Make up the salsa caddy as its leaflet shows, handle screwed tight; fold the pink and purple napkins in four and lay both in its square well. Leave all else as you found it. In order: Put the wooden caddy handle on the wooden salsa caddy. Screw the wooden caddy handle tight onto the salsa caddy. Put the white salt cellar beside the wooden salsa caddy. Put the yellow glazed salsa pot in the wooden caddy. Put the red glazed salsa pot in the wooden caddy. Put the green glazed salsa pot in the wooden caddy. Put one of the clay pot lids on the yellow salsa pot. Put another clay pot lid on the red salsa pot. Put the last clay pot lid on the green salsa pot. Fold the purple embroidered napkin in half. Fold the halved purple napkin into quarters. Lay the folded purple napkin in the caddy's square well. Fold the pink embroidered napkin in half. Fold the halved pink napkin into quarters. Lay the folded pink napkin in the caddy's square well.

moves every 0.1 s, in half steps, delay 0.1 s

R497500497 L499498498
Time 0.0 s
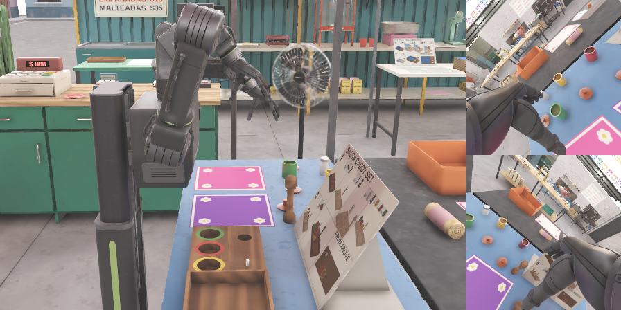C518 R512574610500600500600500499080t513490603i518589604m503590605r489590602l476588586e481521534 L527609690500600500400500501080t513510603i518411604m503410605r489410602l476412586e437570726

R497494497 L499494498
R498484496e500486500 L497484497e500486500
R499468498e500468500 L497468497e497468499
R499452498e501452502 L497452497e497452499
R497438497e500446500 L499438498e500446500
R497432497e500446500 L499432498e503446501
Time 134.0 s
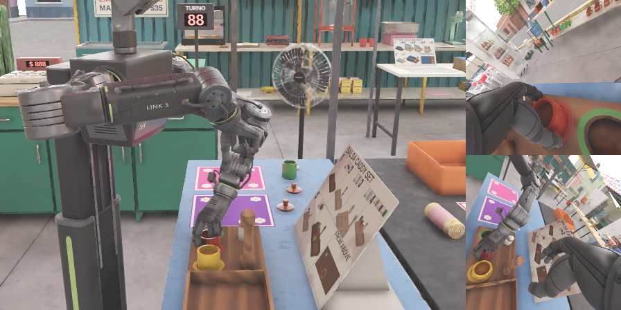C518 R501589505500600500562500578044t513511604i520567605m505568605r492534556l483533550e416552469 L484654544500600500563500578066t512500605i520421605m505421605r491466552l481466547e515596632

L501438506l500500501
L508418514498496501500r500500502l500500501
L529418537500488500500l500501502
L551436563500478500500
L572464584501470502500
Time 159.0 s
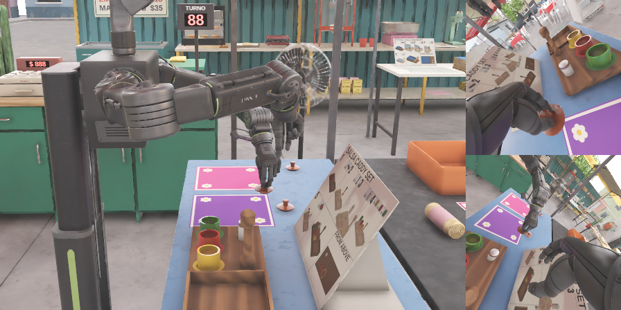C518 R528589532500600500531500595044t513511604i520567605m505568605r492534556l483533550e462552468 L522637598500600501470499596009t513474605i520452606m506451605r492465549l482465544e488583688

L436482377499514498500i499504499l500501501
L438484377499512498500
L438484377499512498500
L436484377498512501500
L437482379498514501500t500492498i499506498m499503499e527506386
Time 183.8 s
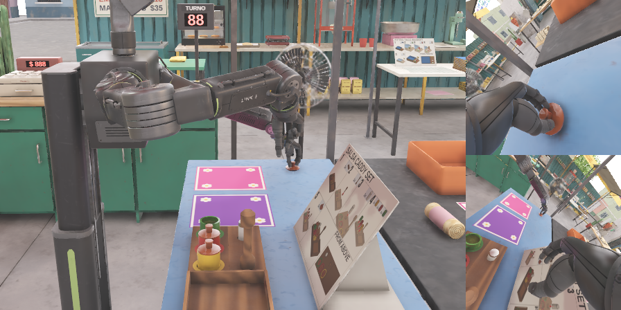C518 R528589532500600500531500595044t513511604i520567605m505568605r492534556l483533550e462552468 L560663722500600500425500434018t512475605i520444605m505444605r492466555l482467550e471592701

Lt500495500i500505500m500505500
Lt500495500i500505500m500505500
Lt500499499i500505500m500500499
Lt501493498i500501499m500502499
Lt501490496i499502498m500504498r500500498l500500498
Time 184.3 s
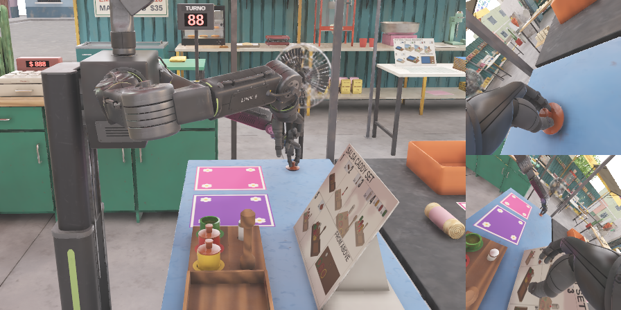C518 R528589532500600500531500595044t513511604i520567605m505568605r492534556l483533550e462552468 L560663722500600500425500434011t512473605i520450606m505448605r492466555l482467550e471592701

L497496499t501492498i499500499m500503499
L498482501t500494499i499502500r500500497l500500498
L497462499t500495499l500500498
L496432495500502500500i500503499r500500498e487466525
L493410488500508500500e478456536
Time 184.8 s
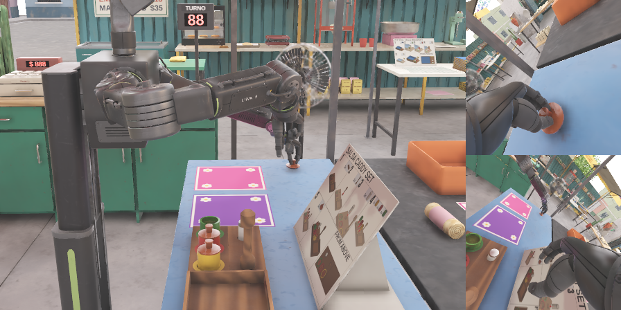C518 R528589532500600500531500595044t513511604i520567605m505568605r492534556l483533550e462552468 L560659722500600500425500434010t513471605i520448606m505448605r492466552l482467547e470591702

L480408465500518500500
L468422442498530501500t500493498i499503499m500504499r500499499l500499499
L459446420498540501500m500504498
L455468411498546501500t501492497i499504499m500505498r500499498l500499498
L452480405498548501500
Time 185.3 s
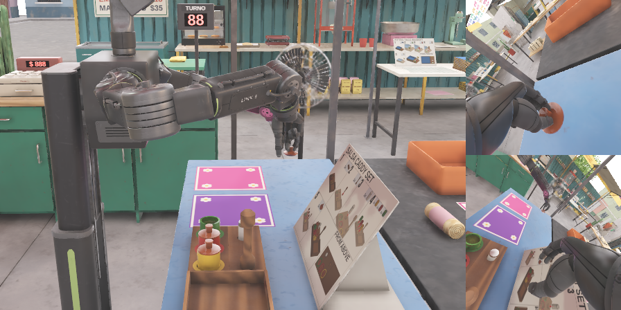C518 R528589532500600500531500595044t513511604i520567605m505568605r492534556l483533550e462552468 L555644712500600500415500448010t512471605i520449605m505448605r492466551l482466546e463583710

L451486403498550501500r500499498
L451488403498550501500t500493498
L451490403498550501500
L451490403498550501500
L453488403498550501500
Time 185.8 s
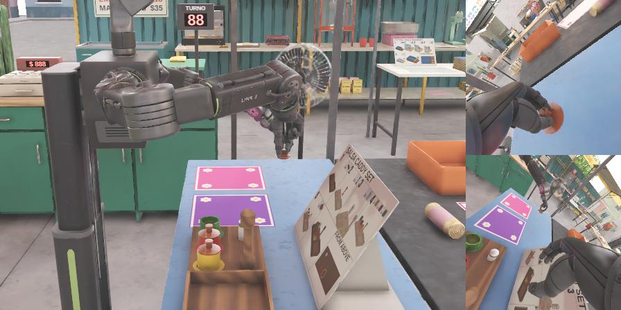C518 R528589532500600500531500595044t513511604i520567605m505568605r492534556l483533550e462552468 L546641693500600500402500480009t513471605i520449605m505448605r492465548l482466544e454579715

L453488403498550501500
L451488403498548501500
L451490403498548501500e499488503
L451490403498550501500e501492502
L451488403498550501500
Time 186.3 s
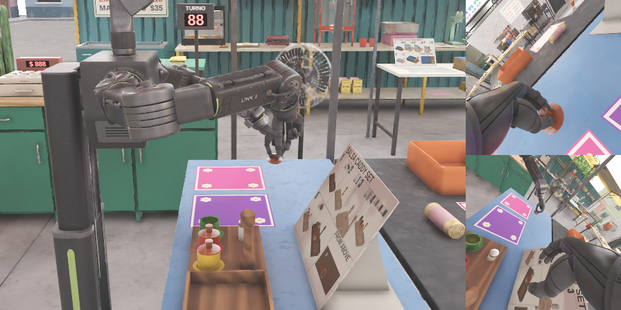C518 R528589532500600500531500595044t513511604i520567605m505568605r492534556l483533550e462552468 L536639673500600500401500514009t512471605i520449605m505448605r492465548l482466544e451577716

L451488403498550501500
L451488403498550501500
L454488404498550501500
L453488403498550501500
L453488403500550500500
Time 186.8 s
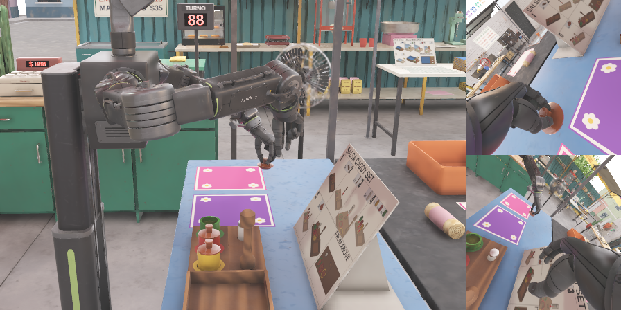C518 R528589532500600500531500595044t513511604i520567605m505568605r492534556l483533550e462552468 L526637654500600500412500548009t512471605i520449605m505448605r492465548l482466544e452578716

L451488403500548500500
L452488405500548500500
L452488405498548501500
L452488405498550501500
L452488405498550501500
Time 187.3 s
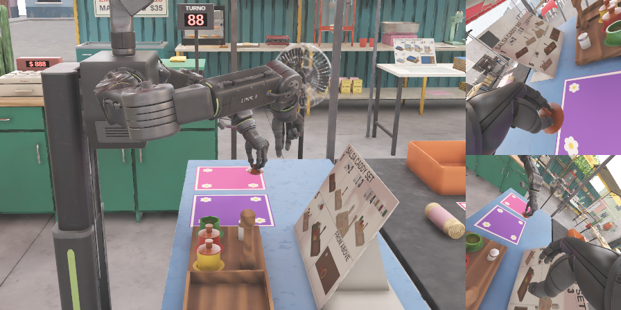C518 R528589532500600500531500595044t513511604i520567605m505568605r492534556l483533550e462552468 L517635634500600500434500575009t512471605i520449605m505448605r492465548l482466544e458581713

L452488405498548501500e553518466
L452488405498548501500e558516462
L452488405499548498500i500503499
L453488407500548500500
L453488407500548500500t500494498m500504498
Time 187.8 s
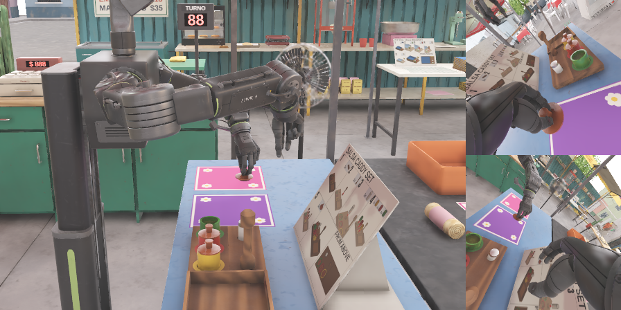C518 R528589532500600500531500595044t513511604i520567605m505568605r492534556l483533550e462552468 L507633614500600500463500593009t512471605i520449605m505448605r492465548l482466544e469585705

L453488407498548501500t500493498
L453488407498550501500
L453488407498550501500t501492498
L453488407500548500500
L452488405499548498500
